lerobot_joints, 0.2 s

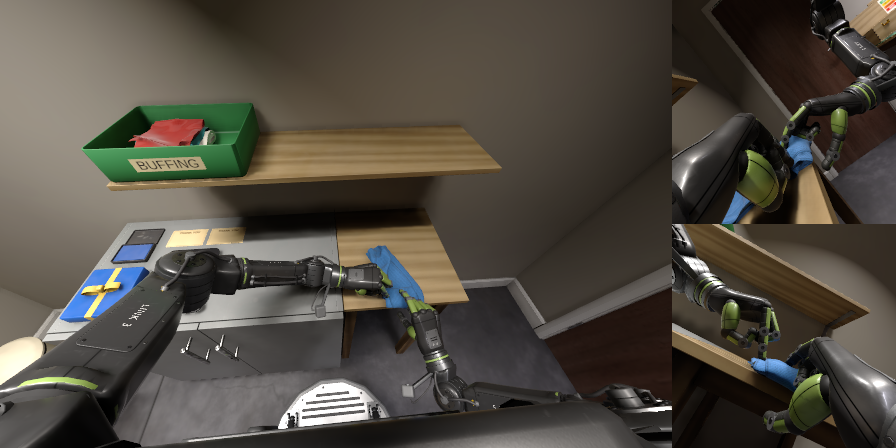R joints 1 51 -75 93 -103 -74 148, 345 -219 798, 85 23 -47, 48 0 88, 42, tips 15 7 124, 15 86 125, 6 43 74, -10 40 66, -21 39 60. L joints 61 9 -113 67 16 34 42, 369 -172 825, -9 -66 -75, 11 74 -66, 0, tips 21 -44 80, 18 -48 125, 6 -43 74, -10 -40 66, -22 -38 60. Torso joints 474. Base. Camera 101 -8 1441, 67 -5 -74, -8 -100 0
{"right_j1.pos": 1.1, "right_j2.pos": 50.9, "right_j3.pos": -74.7, "right_j4.pos": 93.3, "right_j5.pos": -102.8, "right_j6.pos": -73.9, "right_j7.pos": 148.4, "right_grip.pos": 44, "right_thumb_x.pos": 14.8, "right_thumb_y.pos": 7.4, "right_thumb_z.pos": 124.4, "right_index_x.pos": 14.9, "right_index_y.pos": 86.4, "right_index_z.pos": 125.4, "right_middle_x.pos": 6.3, "right_middle_y.pos": 43.3, "right_middle_z.pos": 74.0, "right_ring_x.pos": -9.7, "right_ring_y.pos": 40.0, "right_ring_z.pos": 65.9, "right_little_x.pos": -21.2, "right_little_y.pos": 39.1, "right_little_z.pos": 59.8, "left_j1.pos": 61.4, "left_j2.pos": 8.9, "left_j3.pos": -113.3, "left_j4.pos": 67.2, "left_j5.pos": 16.5, "left_j6.pos": 34.2, "left_j7.pos": 42.2, "left_grip.pos": 0, "left_thumb_x.pos": 20.8, "left_thumb_y.pos": -44.0, "left_thumb_z.pos": 80.2, "left_index_x.pos": 17.7, "left_index_y.pos": -47.6, "left_index_z.pos": 124.5, "left_middle_x.pos": 6.0, "left_middle_y.pos": -43.5, "left_middle_z.pos": 74.1, "left_ring_x.pos": -10.1, "left_ring_y.pos": -40.3, "left_ring_z.pos": 66.2, "left_little_x.pos": -21.9, "left_little_y.pos": -38.4, "left_little_z.pos": 60.2, "t1.pos": 474.1, "forward.pos": 0.0, "left.pos": 0.0, "turn_left.pos": 0.0}

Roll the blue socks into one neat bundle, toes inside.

{"right_j1.pos": 1.1, "right_j2.pos": 50.6, "right_j3.pos": -74.7, "right_j4.pos": 92.8, "right_j5.pos": -103.0, "right_j6.pos": -74.0, "right_j7.pos": 148.6, "right_grip.pos": 44, "right_thumb_x.pos": 14.6, "right_thumb_y.pos": 8.1, "right_thumb_z.pos": 124.3, "right_index_x.pos": 14.9, "right_index_y.pos": 86.4, "right_index_z.pos": 124.7, "right_middle_x.pos": 6.3, "right_middle_y.pos": 43.5, "right_middle_z.pos": 73.9, "right_ring_x.pos": -9.8, "right_ring_y.pos": 40.0, "right_ring_z.pos": 65.8, "right_little_x.pos": -20.7, "right_little_y.pos": 39.3, "right_little_z.pos": 59.2, "left_j1.pos": 61.4, "left_j2.pos": 8.9, "left_j3.pos": -113.3, "left_j4.pos": 67.2, "left_j5.pos": 16.5, "left_j6.pos": 34.2, "left_j7.pos": 42.2, "left_grip.pos": 0, "left_thumb_x.pos": 21.3, "left_thumb_y.pos": -44.6, "left_thumb_z.pos": 80.8, "left_index_x.pos": 17.3, "left_index_y.pos": -47.7, "left_index_z.pos": 124.4, "left_middle_x.pos": 5.9, "left_middle_y.pos": -43.7, "left_middle_z.pos": 73.9, "left_ring_x.pos": -10.1, "left_ring_y.pos": -40.4, "left_ring_z.pos": 66.5, "left_little_x.pos": -21.8, "left_little_y.pos": -38.4, "left_little_z.pos": 60.1, "t1.pos": 474.1, "forward.pos": 0.0, "left.pos": -0.1, "turn_left.pos": 0.0}
